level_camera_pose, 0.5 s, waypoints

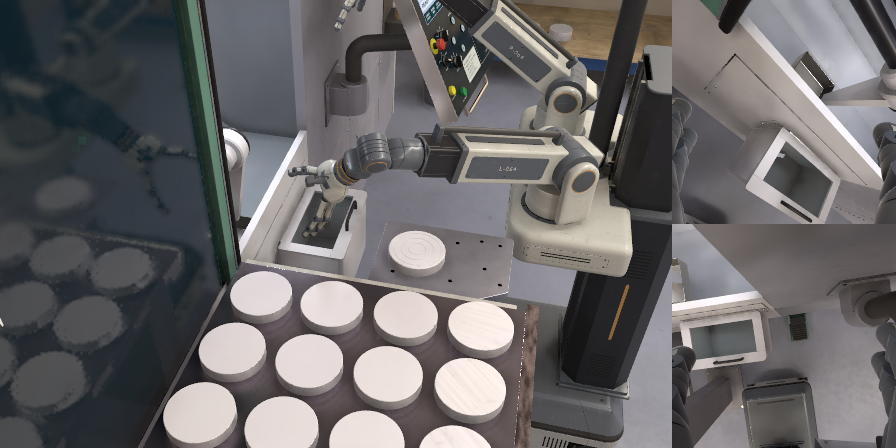R 17 822 1831, -35 93 9, 34 4 94, 126, tips 0 -75 146, 12 74 147, -12 74 147. L -95 1019 1282, -64 72 27, -27 -54 80, 126, tips 0 75 145, 12 -74 147, -12 -74 147. Camera 2043, -1 65 76, 100 2 0
R504706708465593509534504594126t500500500i500500500m500500500 L476755570436572527473446580126t500500500i500500500m500500500

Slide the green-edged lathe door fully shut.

R504706708465593509535504594126 L460732541430564532452425545126m500501501
